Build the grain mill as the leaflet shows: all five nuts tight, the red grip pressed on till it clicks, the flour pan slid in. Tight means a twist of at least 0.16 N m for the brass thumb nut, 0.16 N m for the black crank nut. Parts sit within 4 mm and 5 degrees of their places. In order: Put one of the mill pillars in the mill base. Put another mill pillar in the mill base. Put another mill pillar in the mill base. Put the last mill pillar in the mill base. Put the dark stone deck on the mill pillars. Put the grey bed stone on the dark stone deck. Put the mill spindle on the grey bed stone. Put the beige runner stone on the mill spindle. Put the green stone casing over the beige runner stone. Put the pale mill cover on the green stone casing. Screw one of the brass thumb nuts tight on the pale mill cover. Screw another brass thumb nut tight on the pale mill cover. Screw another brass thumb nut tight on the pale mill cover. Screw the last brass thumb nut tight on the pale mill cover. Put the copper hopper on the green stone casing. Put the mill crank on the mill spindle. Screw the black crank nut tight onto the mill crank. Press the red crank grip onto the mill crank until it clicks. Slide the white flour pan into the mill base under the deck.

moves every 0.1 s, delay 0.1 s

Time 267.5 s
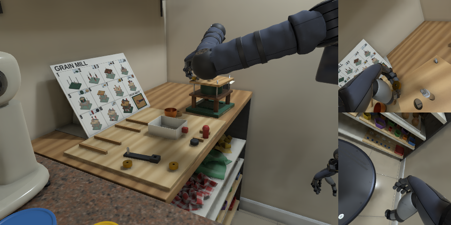C521 R694704498524593471440537571060t515509625i521584626m504585625r488585622l472587609e716577472 L528558524500600499576500435019t515470624i523435625m506436624r490459561l479460555e526529432

L500500502499555499500t501480493r500499497l500500498e490485478
L501500501500553500500t500480493r500499497l500499498e489474487
L501500501501549499500
L501499501500546499500t501481494i498511497m500506498
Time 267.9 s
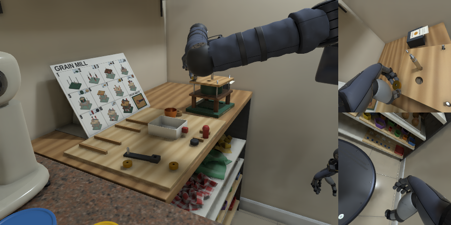C521 R694704498524593471440537571060t515509625i521584626m504585625r488585622l472587609e716577472 L527558525499600498505499400019t515469624i524435625m506437624r490458558l479459553e522523423

L501499500500547499500i498510497r499499499l500499499
L501500500500548499500t502482494
L502500500500551500500m500506498e510491541
L502500500500554500500t501483495
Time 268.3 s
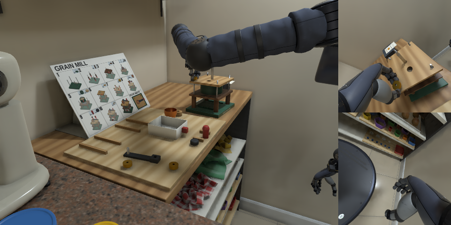C521 R694704498524593471440537571060t515509625i521584626m504585625r488585622l472587609e717577471 L527558525500600499439499421019t515469624i523435625m506436624r490457556l478458551e523522432

L502500500500556500500i499509498m500505498
L502500499499553500500t501487496i499507498m500504498
L502499499499535500500t500495498i500503499m500501499
Lt501500500i500499500m500499500
